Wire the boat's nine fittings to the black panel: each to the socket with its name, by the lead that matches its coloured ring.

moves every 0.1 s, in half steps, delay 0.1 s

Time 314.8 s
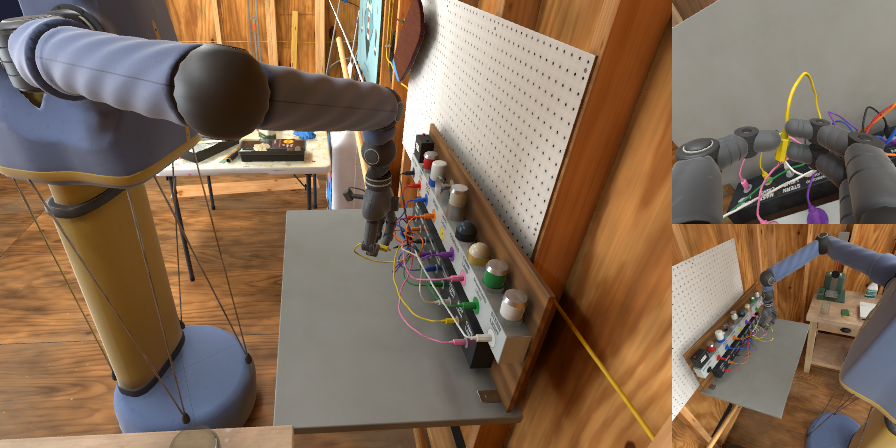C533 R529660474505600499537499593004t500485657i515510660m485513660e462538395

R589494568500456500500
R597508550500464500500e554502587
R595514535500472500500e545506578
R575520520500482498500e533518559
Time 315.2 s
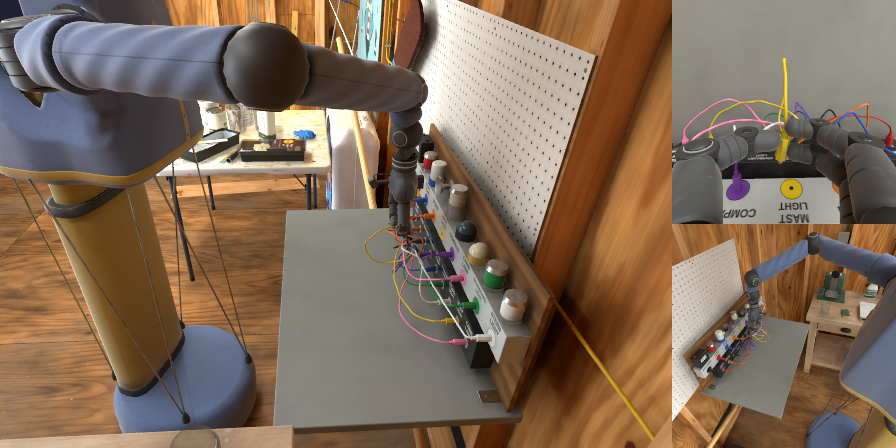C533 R547658488504600500501500600004t500485657i515510660m485513660e474536414

R553528510500490498500e524524545
R534532504
R522530501
R512516501t500517490m500484491
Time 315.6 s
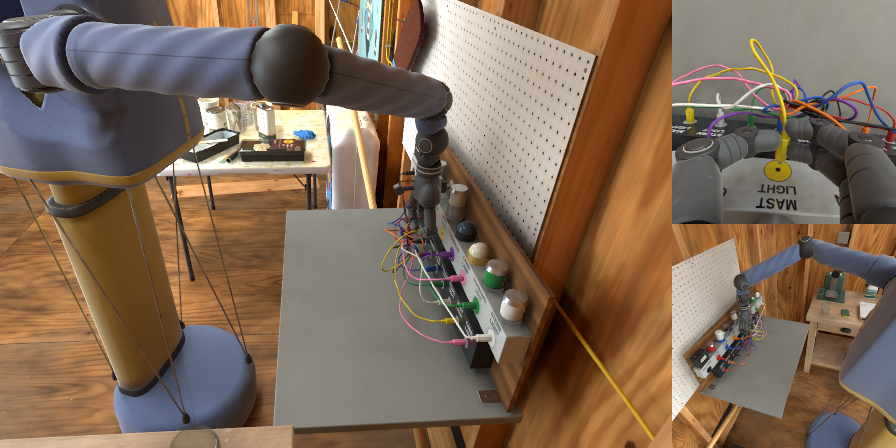C533 R560664491503600501491499600004t500485657i515510660m485513660e480540424

Rt500514493i500487493m500486493
Rt500513493i500488493m500487493
R498498501
hold
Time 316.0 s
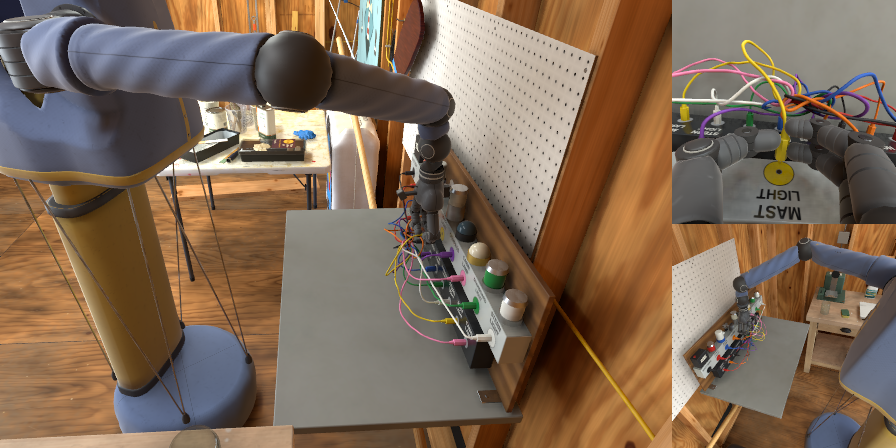C533 R562666491504600501491499600004t500485658i515510660m485513661e481541425

R500498502
R506494501498494500500
R514492501498490500500
R518494502498494500500
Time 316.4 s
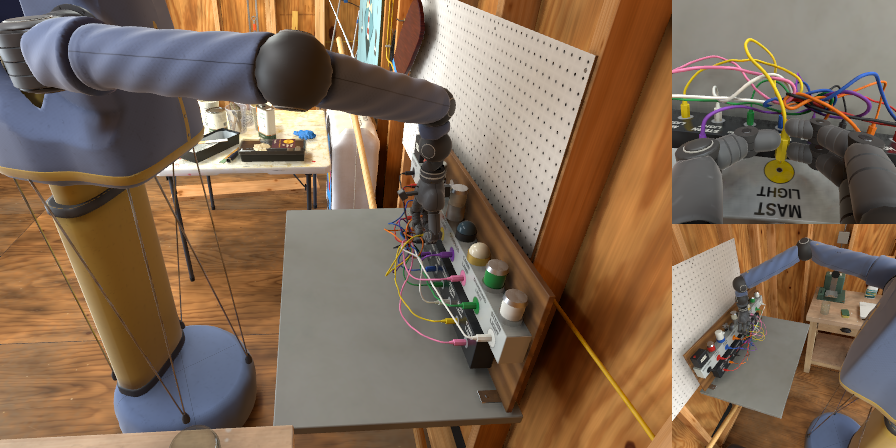C533 R563666491504600501488500599004t500485658i515510660m485514661e481541426

R519496505498498500500
R521496505
R522496503t500514492i500487493m500486492
R516498502t500516491i500485492m500484491
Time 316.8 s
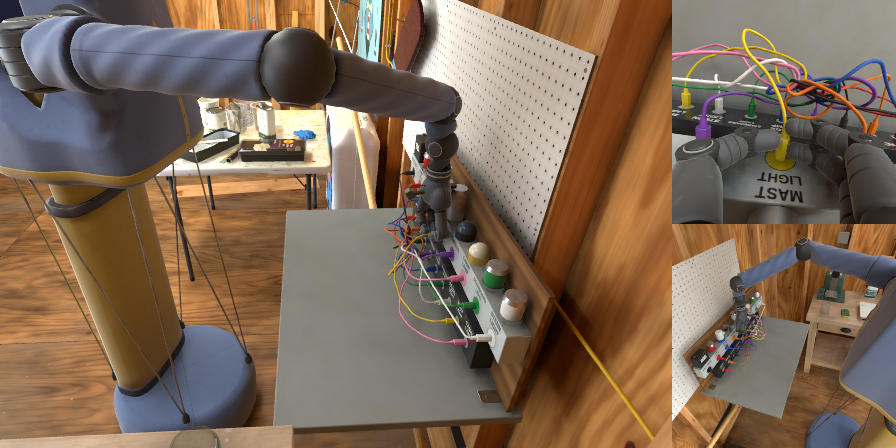C533 R567665491504600500487501599004t500485657i515510660m485514661e483541430

Rt500518489i500484490m500483490
Rt500519489i500483490m500482490
hold
R510498502t500518489
R506498501t500512492i500489493m500488492
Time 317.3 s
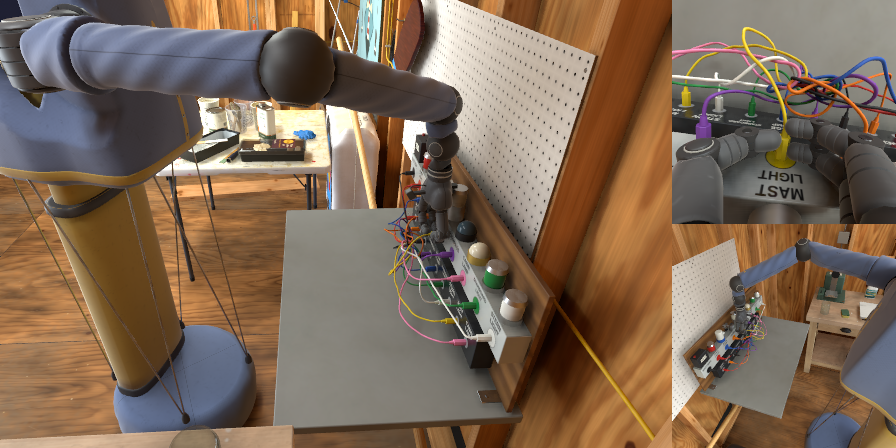C533 R568665491504600500487501599004t500485657i515510660m485514661e483542431

R500498502t500502498i500501498m500498497
Rt500494501i500509500m500505499
Rt500493501i500510500m500506499
Rt500493502i500509501m500506500
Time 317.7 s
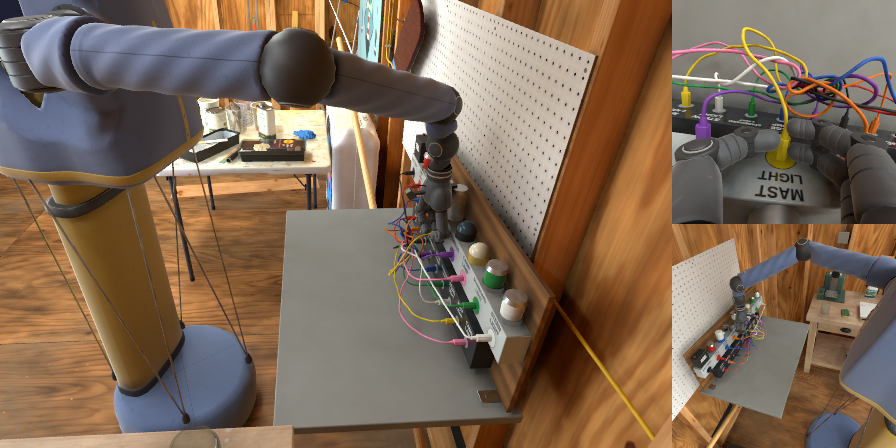C533 R568666491504600500487501599008t500484657i515513660m485515660e483541430

Ri500504500
Rt500499500i500501500m500501500
R496492501
R491474502t500501500
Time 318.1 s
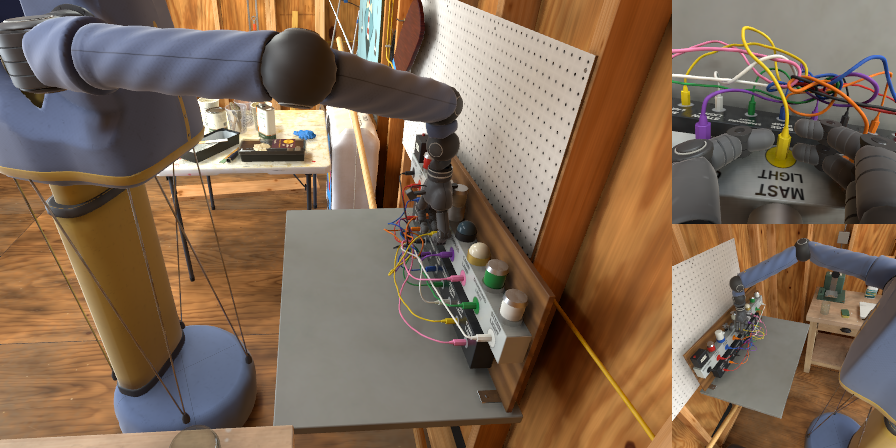C533 R568665491505600500487501599021t500477659i515521660m485521660e483541430

R483454502
R454438502
R423432503500500498500t500496500i500504500m500504500e471454448
R403428510502504490500t500487501i500512500m500513500
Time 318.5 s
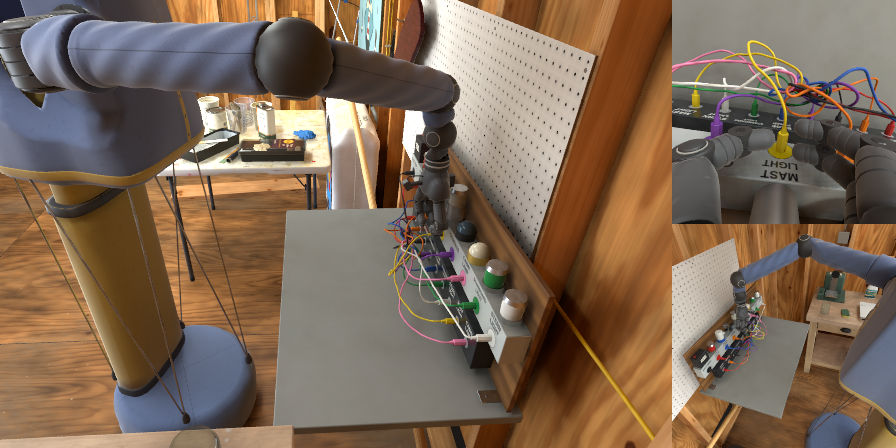C533 R563657491505600500487501599020t500478659i515521660m485520660e480536425

R396426525503508480500t500483506i500520511m500521511
R402426541503512468500t500480516i500524518m500524518
R411426555504516458500t500484516e463462454
R420428561503516453500
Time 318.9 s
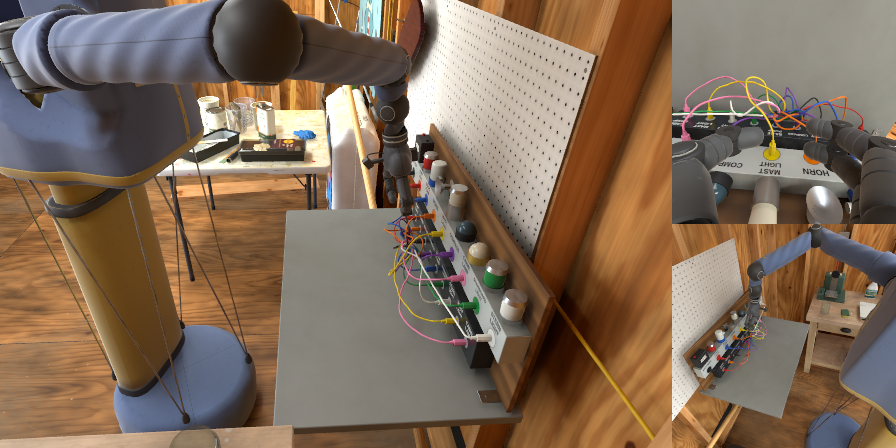C533 R542641495521598501492501600055t500462665i515539670m485540670e470526408

R428432561502516455500t500496504
R445448551500514463500e511464531
R463464534500510475500e513452542
R481482520499504487500t500499499e506464526
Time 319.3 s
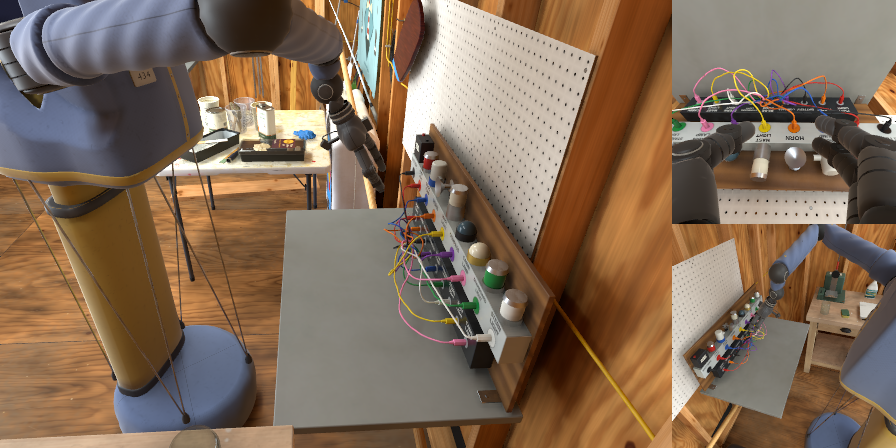C533 R528627507552585497504500600074t500452677i515548678m485548678e469516411

Re501488506
Rt500499500
hold
hold
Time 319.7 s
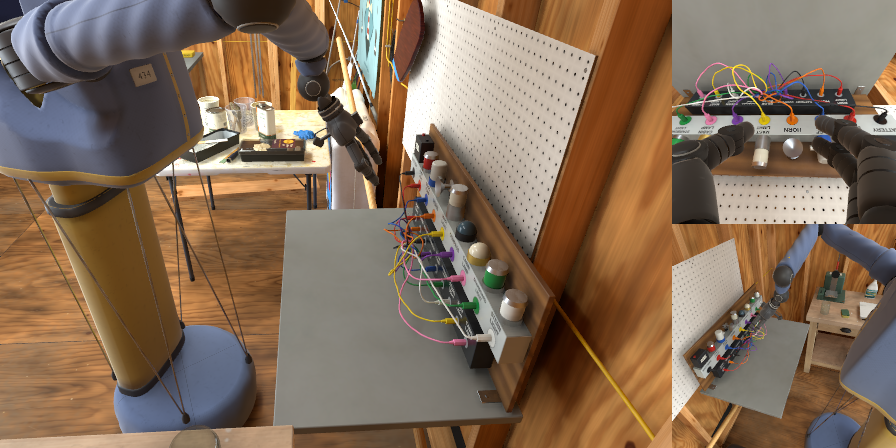C533 R526625509557582496506500600075t500451676i515548678m485548678e470511415

R497498505500500500500
hold
hold
hold
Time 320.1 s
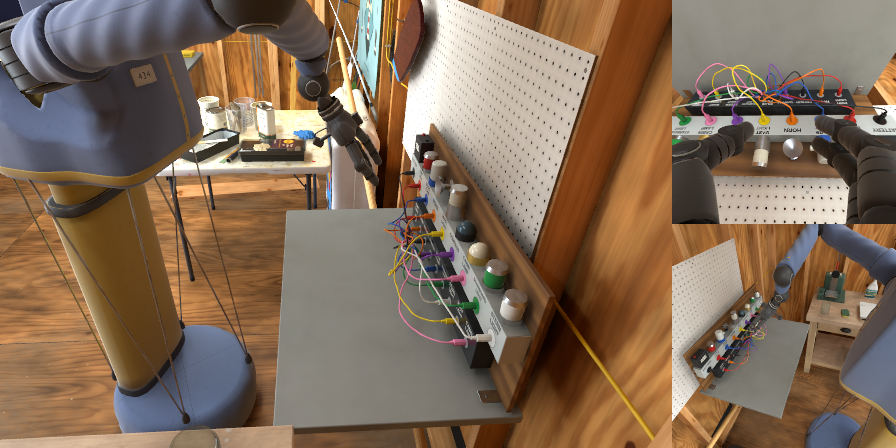C533 R526625509557582496506500600075t500451676i515548678m485548678e470511415

hold
hold
hold
hold
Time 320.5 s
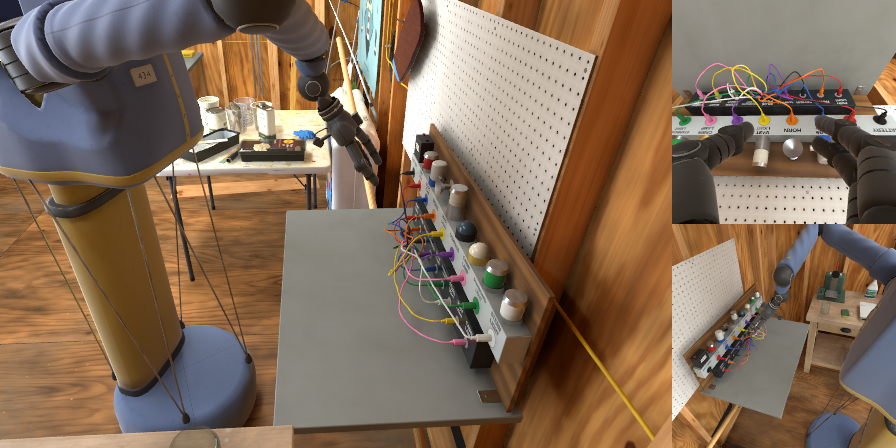C533 R526625509557582496506500600075t500451676i515548678m485548678e470511415

hold
hold
hold
hold
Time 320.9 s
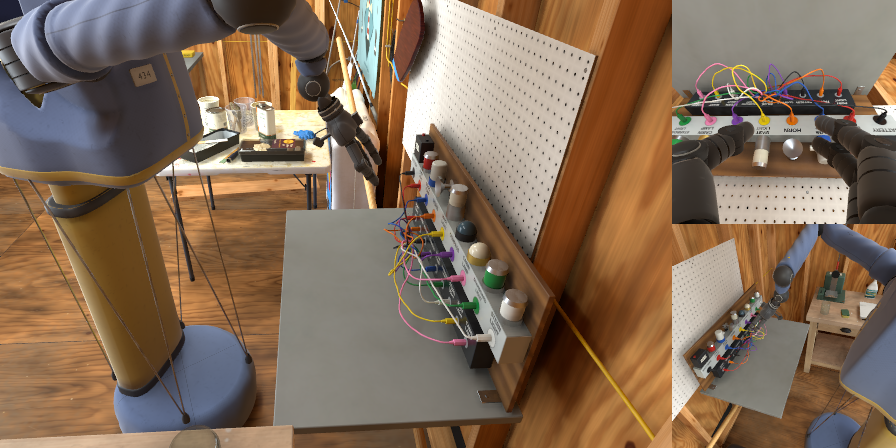C533 R526625509557582496506500600075t500451676i515548678m485548678e470511415

done
